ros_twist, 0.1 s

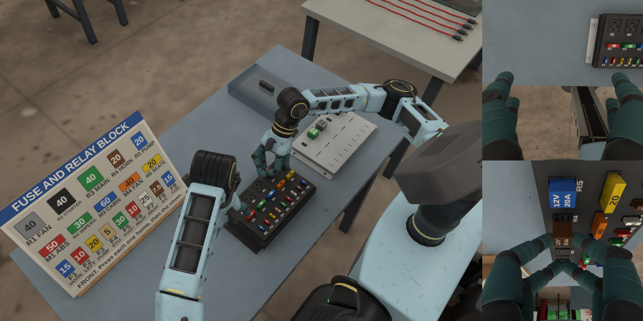R 460 -58 98, 0 45 -89, -100 1 1, 17, tips 18 -16 131, 19 17 131, -19 5 127, -19 -5 127. L 379 202 254, 0 0 -100, 0 -100 0, 112, tips 19 66 131, 19 -66 131, -19 -66 131, -19 66 131. Base. Camera 96 441 1026, 39 -42 -82, -75 -66 -2

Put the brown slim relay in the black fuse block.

right_twist: {linear: {x: 0.000, y: -0.001, z: -0.028}, angular: {x: 0.00, y: 0.00, z: 0.00}}
right_gripper: {position: 0.002}
right_thumb: {thumb_x: 0.000, thumb_y: 0.000, thumb_z: 0.000}
right_index: {index_x: 0.000, index_y: 0.000, index_z: 0.010}
right_middle: {middle_x: 0.000, middle_y: 0.000, middle_z: 0.010}
right_ring: {ring_x: 0.000, ring_y: 0.000, ring_z: 0.010}
left_twist: {linear: {x: 0.000, y: 0.000, z: 0.000}, angular: {x: 0.00, y: 0.00, z: 0.00}}
left_gripper: {position: 0.112}
left_thumb: {thumb_x: 0.000, thumb_y: 0.000, thumb_z: 0.000}
left_index: {index_x: 0.000, index_y: 0.000, index_z: 0.000}
left_middle: {middle_x: 0.000, middle_y: 0.000, middle_z: 0.000}
left_ring: {ring_x: 0.000, ring_y: 0.000, ring_z: 0.000}
cmd_vel: {linear: {x: 0.000, y: 0.000}, angular: {z: 0.00}}
